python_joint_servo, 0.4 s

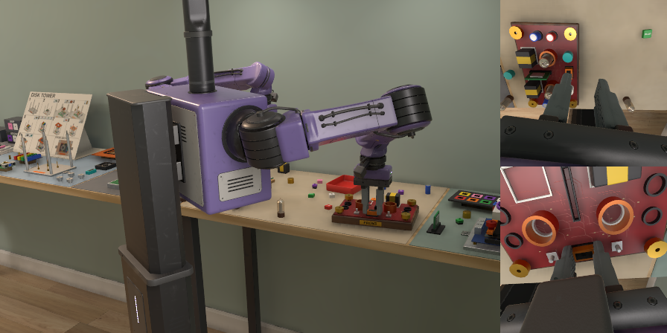R joints 103 31 62 100 -60 -80 51, 488 -108 47, 0 0 -100, 59 -81 0, 27. L joints 100 80 89 130 -42 -119 -71, 385 289 182, 0 0 -100, 32 -95 0, 32. Torso joints 721. Base. Camera -509 -1185 600, 48 83 -28, 86 -51 -5
right.servo_j([1.792, 0.547, 1.082, 1.745, -1.042, -1.393, 0.895])
right.gripper.move(0.027)
left.servo_j([1.754, 1.389, 1.558, 2.261, -0.740, -2.071, -1.232])
left.gripper.move(0.032)
torso.move(0.721)
base.move(0.000, 0.000, 0.000)

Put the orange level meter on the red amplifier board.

right.servo_j([1.797, 0.548, 1.082, 1.748, -1.038, -1.396, 0.896])
right.gripper.move(0.037)
left.servo_j([1.753, 1.390, 1.558, 2.261, -0.740, -2.070, -1.233])
base.move(0.000, 0.000, -0.001)
